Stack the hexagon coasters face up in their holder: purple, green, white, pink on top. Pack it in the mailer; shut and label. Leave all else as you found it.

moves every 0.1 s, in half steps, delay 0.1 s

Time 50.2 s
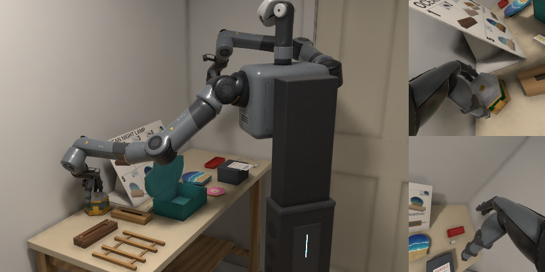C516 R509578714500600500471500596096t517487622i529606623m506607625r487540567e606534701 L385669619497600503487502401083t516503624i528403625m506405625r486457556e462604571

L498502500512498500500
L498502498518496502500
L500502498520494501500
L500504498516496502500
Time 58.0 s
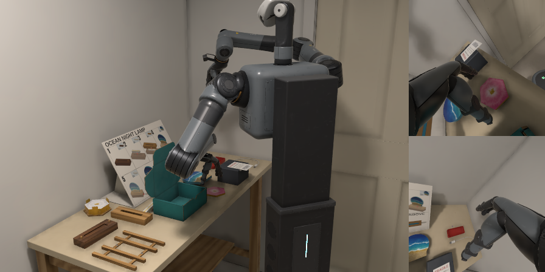C516 R509578714500600500471500596096t517487622i529606623m506607625r487540567e606534701 L505671660499600504438502421096t517513622i529394623m506393625r487460567e480609554

L506548499500504500500
L504542498
L502532498
L500522500
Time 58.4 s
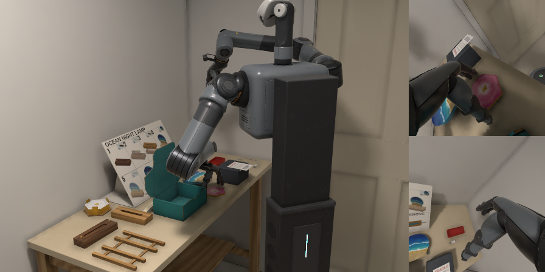C516 R509578714500600500471500596096t517487622i529606623m506607625r487540567e606534701 L506681659499600504436502423096t517513622i529394623m506393625r487460567e481611556

L500516500e508506503
L500508500
L500508498m500499500
hold
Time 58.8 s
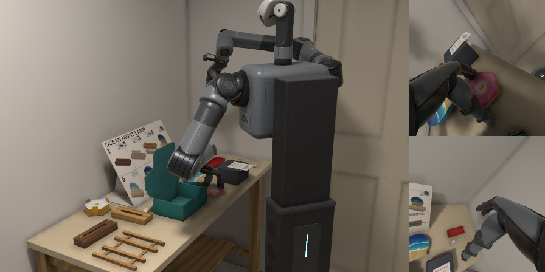C516 R509577714500600500471499596096t517487622i529606623m506607625r487540567e606534701 L506684659499600505436503423096t517513621i529394623m506394625r487460567e482612556

Lm500499500
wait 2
Lt500499500
Lm500498500
Lt500495502i500502501m500503500
L500504500i500505501m500505500
Lt500489503i500502501m500504501
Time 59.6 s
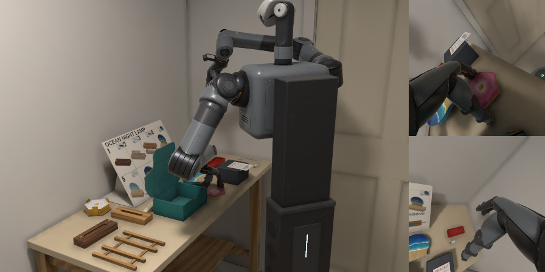C516 R509578714500600500471500596096t517487622i529606623m506607625r487540567e606534701 L506684659499600505436503423096t517513622i529395624m506393624r487460567e482612556

Lt500490502i499505501m500508501
Lt500490501i499510500m500513500
Li499511500m500513500
Lt500498501i500498500m500506501
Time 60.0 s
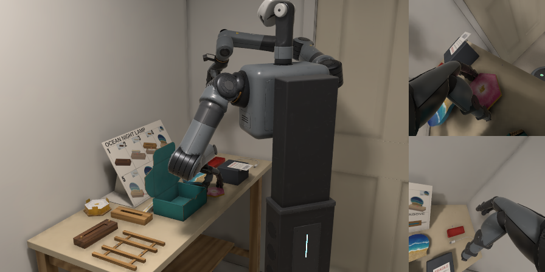C516 R509577714500600500471500596096t517487622i529606623m506607625r487540567e606534701 L506683659499600504436502423088t516508623i528403625m506403624r487460567e482612556

Lt500494502i500502501m500501501
Lt500488502i499507501m500502501r500500498
Lt501482502i499510501m500506500r500500497
Lt501479502m500508500r500500497
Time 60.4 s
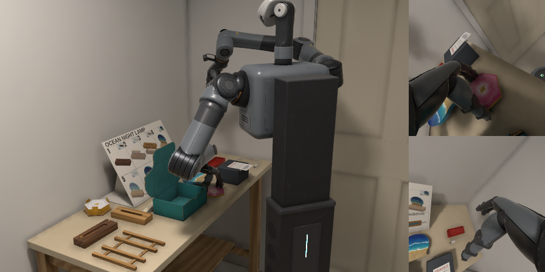C516 R509577714500600500471500596096t517487622i529606623m506607625r487540567e606534701 L506683659499600504436502423085t516507623i528404625m506406625r487460566e482612556

L500506498r500500497
Lr500500497
Li499509501r500500497
hold
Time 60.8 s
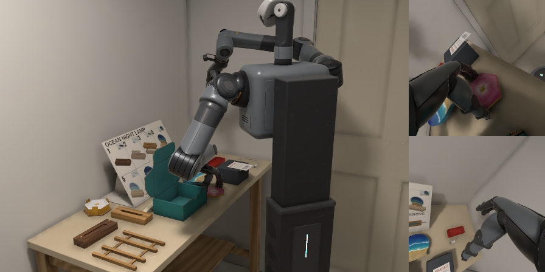C516 R509578714500600500471500596096t517487622i529606623m506607625r487540567e606534701 L506683659498600504436502423083t516505623i528404625m506407624r487460562e482612556

L500504498t502481502r500500497
L500496498
L500484498
L500466500r500499498
L500448500
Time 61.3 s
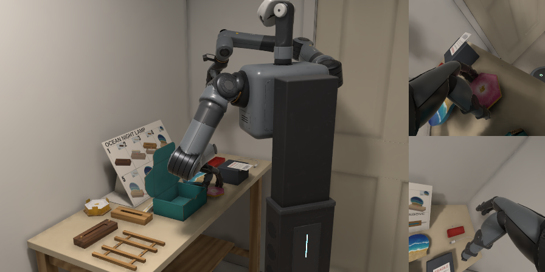C516 R509578714500600500471500596096t517487622i529606623m506607625r487540567e606534701 L506682659499600504436502423082t516505624i528404625m506407625r487460558e482612556

L500428498
L502418498t502482502r500498499
L502440500e493490495
L500470500e498498498
